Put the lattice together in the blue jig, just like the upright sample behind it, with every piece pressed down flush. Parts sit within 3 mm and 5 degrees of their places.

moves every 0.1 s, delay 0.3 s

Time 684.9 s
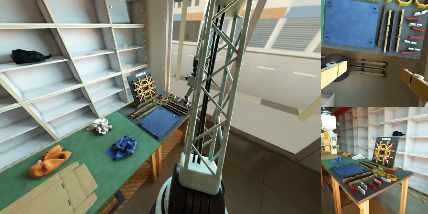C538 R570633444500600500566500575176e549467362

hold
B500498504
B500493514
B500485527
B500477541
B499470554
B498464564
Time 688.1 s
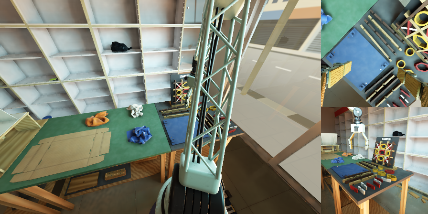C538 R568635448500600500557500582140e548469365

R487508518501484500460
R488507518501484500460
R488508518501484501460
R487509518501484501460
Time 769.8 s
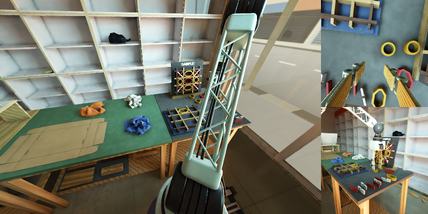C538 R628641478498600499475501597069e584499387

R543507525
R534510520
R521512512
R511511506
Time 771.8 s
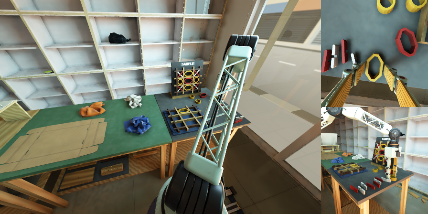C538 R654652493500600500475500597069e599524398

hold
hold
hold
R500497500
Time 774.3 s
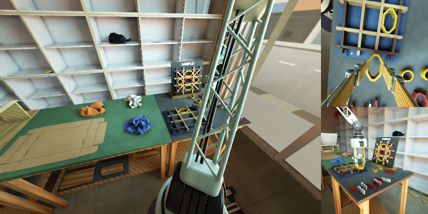C538 R594637433501600502475499597058e561466356

R459500460
R460501460
R464504464
R469507469
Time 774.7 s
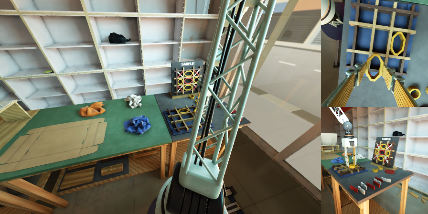C538 R579636418502600502475499597058e552458346

R478510479
R488511489
R496509497
R500505500
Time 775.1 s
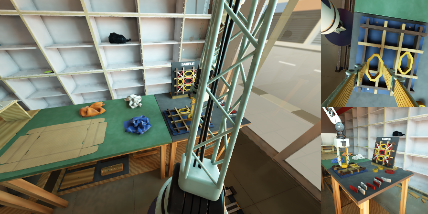C538 R565639403502600501475499597058e546455340

hold
hold
hold
R500501500
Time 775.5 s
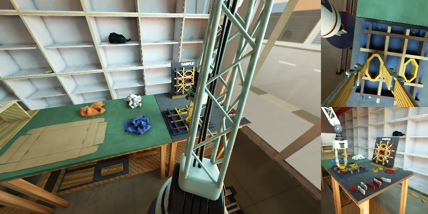C538 R563642401500600500475500597058e546456343

R500503500
R500506501
R500508501
R500508500
R500507500
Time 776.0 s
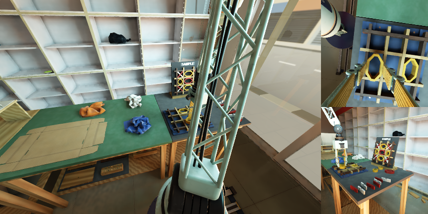C538 R563642402500600500475500597058e547457344

R500507500501500500500
R500507500
R500505499
hold
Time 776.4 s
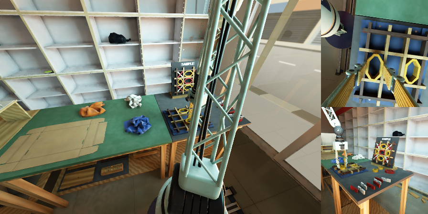C538 R563646402500600500475500597058e548458346

hold
hold
R500502500500500500510
R500502500500500500507
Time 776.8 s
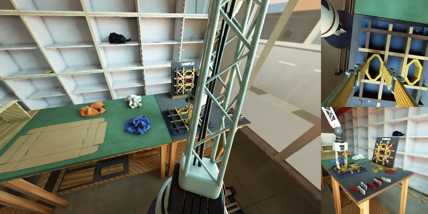C538 R563647402500600500475500597058e548458347

hold
hold
hold
hold
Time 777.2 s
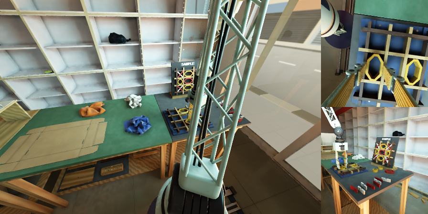C538 R563647402500600500475500597058e548458347

hold
hold
R500498499
R500492499
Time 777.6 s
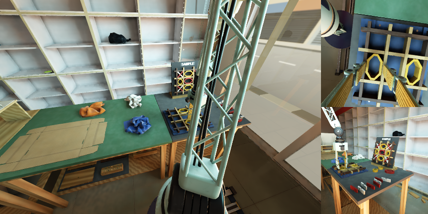C538 R563647402500600500475500597065e548458347

R500490499500500500479
R500493500
hold
hold
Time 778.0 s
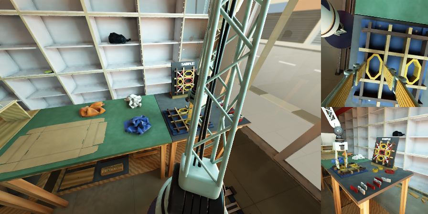C538 R563644402500600500475500597065e547457345

hold
hold
R500503500
R500507500
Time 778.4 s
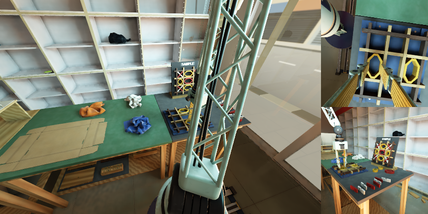C538 R563644402500600500475500597044e547457345

R500509500
R500507500
R500504500
hold
hold
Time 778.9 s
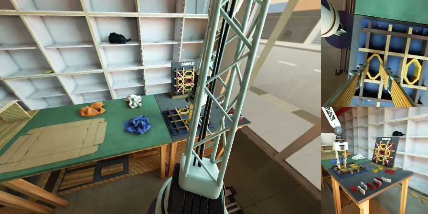C538 R563647402500600500475500597044e548458347

R501496500
R505491501501500500490
R519487505501500500474
R535488509500501500500
R548493513
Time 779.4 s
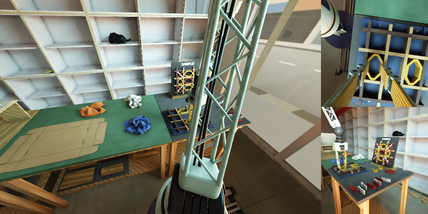C538 R563646402500600500475500597044e548458346

R553497514500502500500
R556500515
R557500514500502499500
R558500515
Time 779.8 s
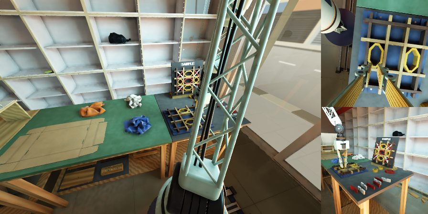C538 R578642406499600500476499597018e557459345

R557500514500501498500
R556500514500501497500
R557501515500502497500
R557501515
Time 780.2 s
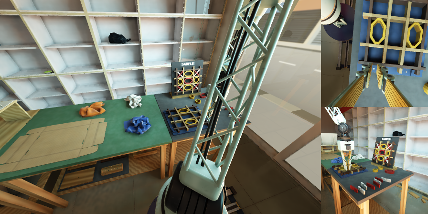C538 R602641412497600500478499598018e570464349

R557501515
R556500515501502498500
R557501515
R556501515501502497500
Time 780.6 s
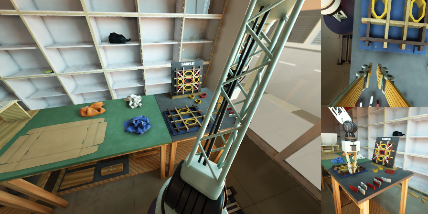C538 R625642418498600500480500598018e583471353

R553503514
R546506512
R538510510501501498500
R523512507
